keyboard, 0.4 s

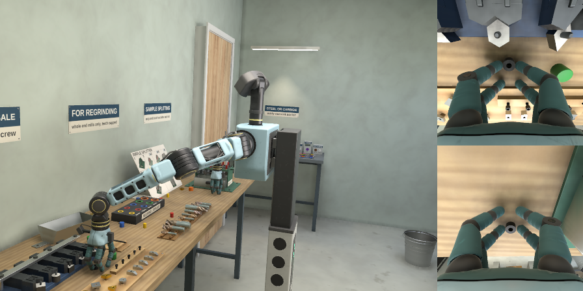R 14 605 2219, 0 100 0, 29 0 96, 17, tips 19 -16 131, 19 16 131, -19 20 131, -19 -17 131. L -379 605 1191, 0 100 0, 29 0 96, 19, tips 18 16 131, 19 -19 131, -19 -16 131, -19 17 131. Base. Camera 623, 1 14 99, 100 -5 0

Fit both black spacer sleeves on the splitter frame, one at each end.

R> x8 thumb 0 6 -1 index 0 -9 -2 middle 0 -8 -2 ring 0 9 -2 L> f1 x19 thumb 0 -9 -3 index 0 11 -4 middle 0 13 -4 ring 0 -13 -4
